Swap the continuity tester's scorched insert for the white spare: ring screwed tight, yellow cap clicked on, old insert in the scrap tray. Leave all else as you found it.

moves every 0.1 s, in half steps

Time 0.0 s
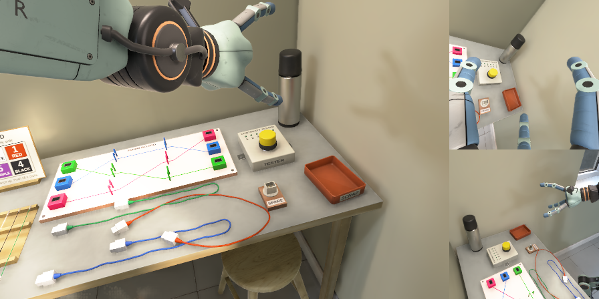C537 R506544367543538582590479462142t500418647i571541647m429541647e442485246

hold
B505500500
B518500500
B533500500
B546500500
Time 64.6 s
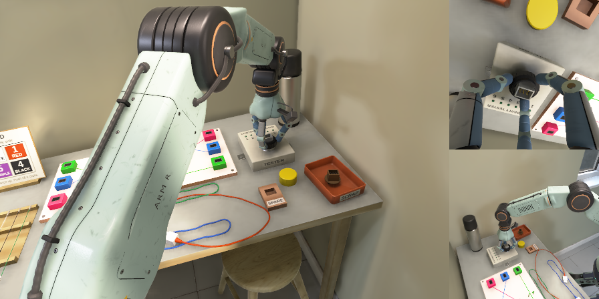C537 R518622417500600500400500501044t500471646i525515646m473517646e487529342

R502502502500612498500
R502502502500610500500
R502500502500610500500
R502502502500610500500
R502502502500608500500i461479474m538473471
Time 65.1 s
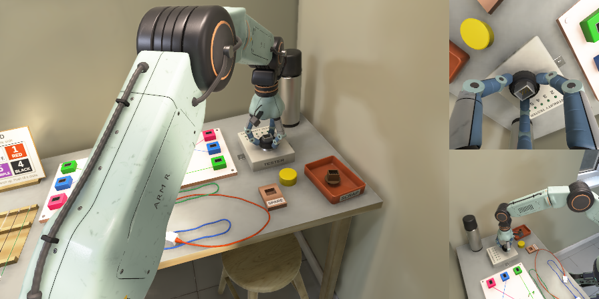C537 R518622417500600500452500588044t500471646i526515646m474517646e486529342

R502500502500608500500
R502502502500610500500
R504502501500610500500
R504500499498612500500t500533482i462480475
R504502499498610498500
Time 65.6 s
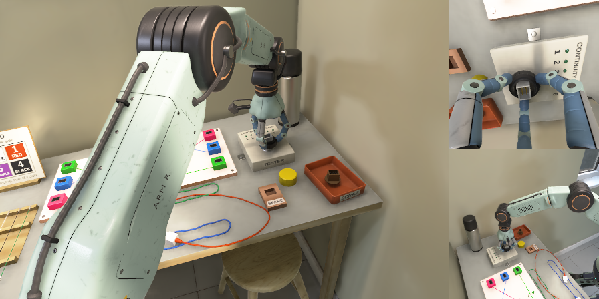C537 R518622417500600500551500586044t500470646i526515646m474516646e486530342

R504502499500610498500
R504500499500610500500
R504500499500610500500
R502502498500610498500
R502500498500612498500
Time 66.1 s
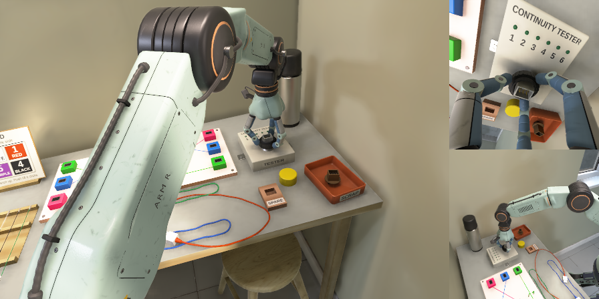C537 R518622417500600500600500500044t500470646i526515646m474516646e486529342

R502500498500610500500
R502502498498610500500
R502500498498610500500m538473472
R500500498500610500500
R500500498500610500500
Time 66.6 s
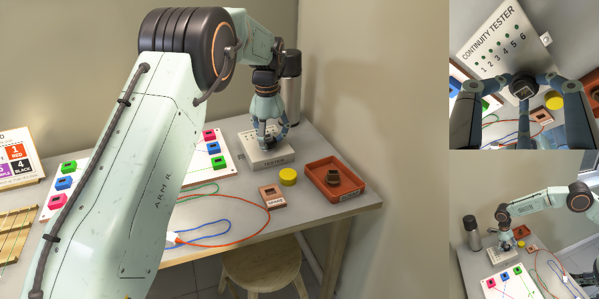C537 R518622417500600500550500414044t500470646i525515646m473515646e486529342

R500500498498610500500
R500502498498602500500t500526488i470484484m531479482
R498500500500564498500t500509497i489494496m511492496
R498500500t500499500i501500500m499500500
R498502500500502500500t500497500i503501500m498501500
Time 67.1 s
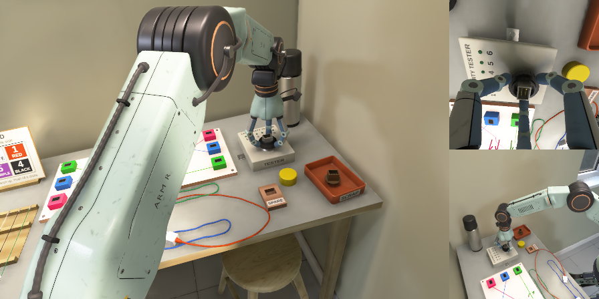C537 R518622417501600500482500402046t500469646i526515646m472516647e486529342

Rt500495500i504502500m496502500
Rt500493500i506504500m494503500
R500500500t500494500i506504500m495503500
Rt500497500i504503500m498502500
R502500500500492500500t500498500i503502500m498502500
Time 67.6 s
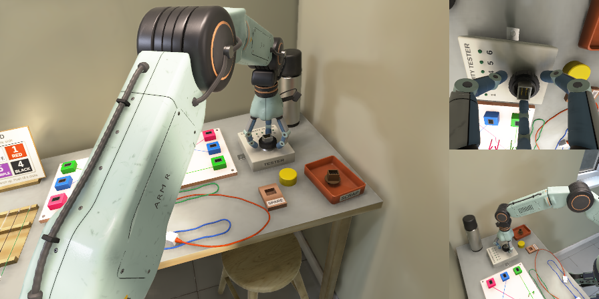C537 R518622417500600500483500402062t500461646i534520646m466519647e486529342

R500500500500454500500m499501500
R500500500500414500500
R500498500500396500500
R500500500500390502500
R500500500500390502500
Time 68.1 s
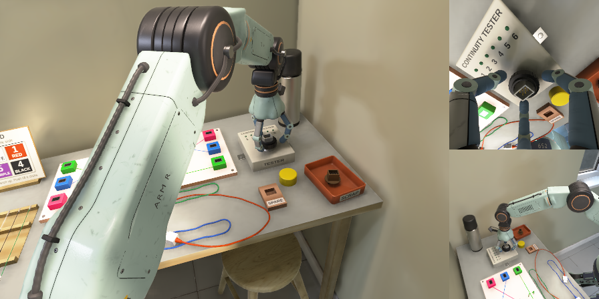C537 R518622417500600500546500411064t500460646i535520646m465520647e486530342

R500500500500392500500
R500500500500392500500
R500500500500392500500
R500500500500390502500
R500500500500390502500
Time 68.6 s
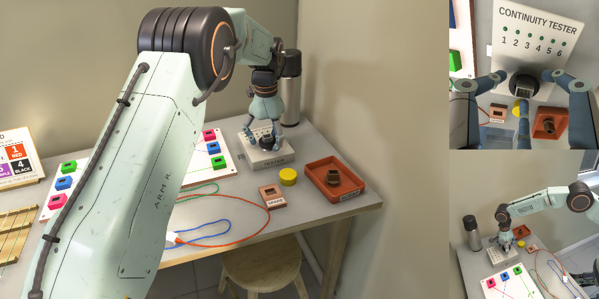C537 R518622417500600500600500504064t500460646i535520646m465520647e486530343

R502500500502390500500
R500500500502390500500
R500500500500390500500
R500500500498392500500
R500500500500390502500
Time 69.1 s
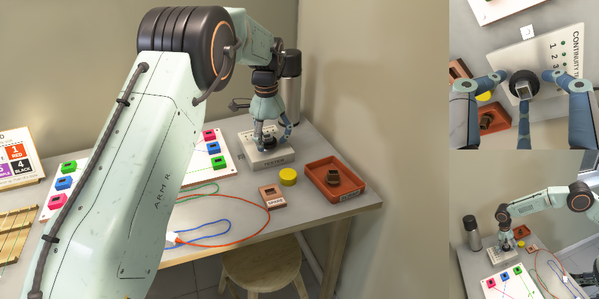C537 R518622417500600500547500588064t500460646i535520646m465520647e486529342

R500500500500392502500
R500500500500392500500
R500500500500390500500
R500500500500390500500
R500500500500390500500
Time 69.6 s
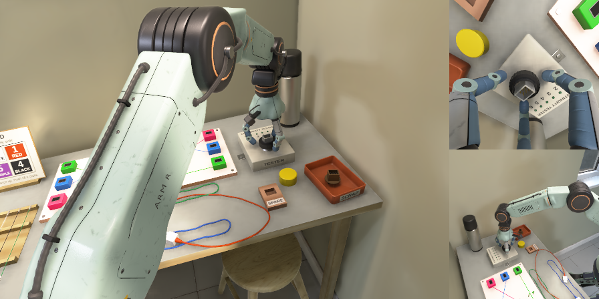C537 R518622417500600500448500586064t500460646i535520646m465520647e486530342

R500500500500390500500
R500500500500392502500
R500500500500390502500
R500500500502392500500
R500500500502392500500
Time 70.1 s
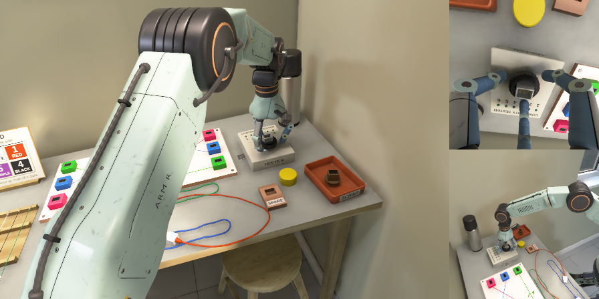C537 R518622417500600500400500499064t500460646i535520646m465520647e486530342

R500500500500392500500
R500500500500390500500
R500500500500396500500t500505500i496497500m504497500
R500500500500432500500
R500500500500472500500m504498500
